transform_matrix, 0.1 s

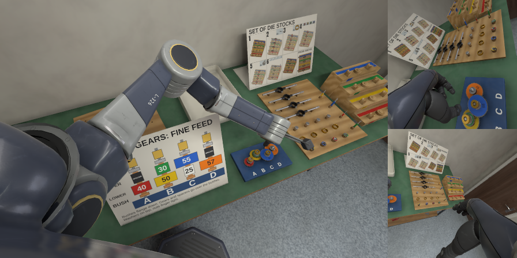R 432 -402 451, 0 0 -100, 100 0 0, 96, tips 15 -12 123, 21 106 124, 4 106 125, -13 107 122, -28 104 102. L 557 -82 114, 0 0 -100, -99 12 0, 14, tips 15 -26 124, 15 -68 126, 6 -43 73, -9 -40 63, -21 -39 58. Base. Head 24 56. Camera 100 26 739, 52 23 -83, 40 -92 0
right matrix: 0.001 1.000 -0.002 0.432 1.000 -0.001 0.003 -0.402 0.003 -0.002 -1.000 0.451; gripper: 0.096; thumb: 0.015 -0.012 0.123; index: 0.021 0.106 0.124; middle: 0.004 0.106 0.125; ring: -0.013 0.107 0.122; little: -0.028 0.104 0.102
left matrix: -0.121 -0.993 -0.001 0.557 -0.993 0.121 0.000 -0.082 0.000 0.001 -1.000 0.114; gripper: 0.014; thumb: 0.015 -0.026 0.124; index: 0.015 -0.068 0.126; middle: 0.006 -0.043 0.073; ring: -0.009 -0.040 0.063; little: -0.021 -0.039 0.058
base: 0.000 0.000 0.000
head: 0.411 0.971

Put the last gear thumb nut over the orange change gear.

right matrix: 0.001 1.000 -0.003 0.432 1.000 -0.001 0.000 -0.402 0.000 -0.003 -1.000 0.451
left matrix: 0.009 -1.000 -0.002 0.581 -1.000 -0.009 0.001 -0.046 -0.001 0.002 -1.000 0.143; thumb: 0.015 -0.027 0.124; index: 0.015 -0.067 0.126; middle: 0.006 -0.043 0.074; ring: -0.010 -0.040 0.065; little: -0.021 -0.039 0.059
